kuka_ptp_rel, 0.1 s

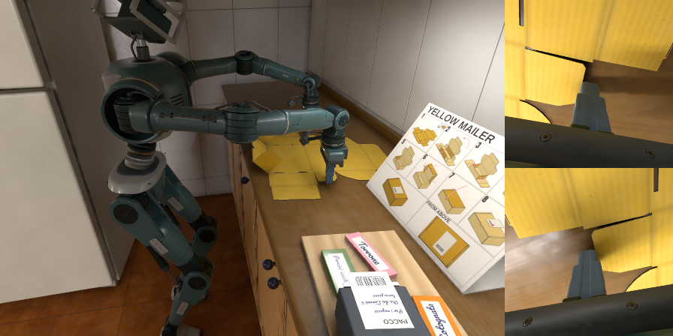R joints 91 23 -101 55 -83 81 -148, 609 -190 24, 1 1 -100, 0 100 1, 0. L joints 95 23 -110 56 -76 78 -150, 608 203 25, 0 0 -100, 0 100 0, 0. Torso joints 402. Base. Camera 368 -1049 552, 0 87 -49, 100 -1 -2

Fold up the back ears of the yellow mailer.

R: PTP_REL {A1 -0.09, A2 -0.09, A3 -0.05, A4 0.27, A5 -0.07, A6 -0.15, A7 0.36}
L: PTP_REL {A1 -0.32, A2 -0.48, A3 0.02, A4 -0.54, A5 -0.03, A6 -0.15, A7 -0.02}
